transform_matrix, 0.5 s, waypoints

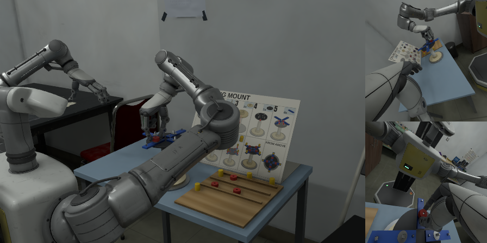R 509 35 189, 0 0 -100, -94 35 0, 9, tips 16 33 134, 17 68 136, 7 47 77, -11 43 69. L 509 449 235, 0 0 -100, -36 93 0, 104, tips 6 35 118, 25 -136 118, 7 -137 118, -12 -138 114. Base. Camera -252 -830 611, 68 66 -31, 68 -73 -5
right matrix: -0.350 -0.937 0.000 0.509 -0.937 0.350 0.002 0.035 -0.002 0.001 -1.000 0.189; gripper: 0.009; thumb: 0.016 0.033 0.134; index: 0.017 0.068 0.136; middle: 0.007 0.047 0.077; ring: -0.011 0.043 0.069
left matrix: -0.934 -0.358 -0.002 0.509 -0.358 0.934 -0.004 0.449 0.004 -0.003 -1.000 0.235; gripper: 0.104; thumb: 0.006 0.035 0.118; index: 0.025 -0.136 0.118; middle: 0.007 -0.137 0.118; ring: -0.012 -0.138 0.114
base: 0.000 0.000 0.000

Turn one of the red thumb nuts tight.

right matrix: -0.766 -0.643 -0.001 0.508 -0.643 0.766 -0.002 0.034 0.002 -0.001 -1.000 0.189; gripper: 0.000; thumb: 0.017 0.047 0.130; index: 0.019 0.051 0.131; middle: 0.007 0.048 0.071; ring: -0.011 0.044 0.063
left matrix: -0.934 -0.358 -0.003 0.509 -0.358 0.934 -0.003 0.448 0.004 -0.002 -1.000 0.235; thumb: 0.006 0.035 0.117
base: 0.000 0.000 -0.001
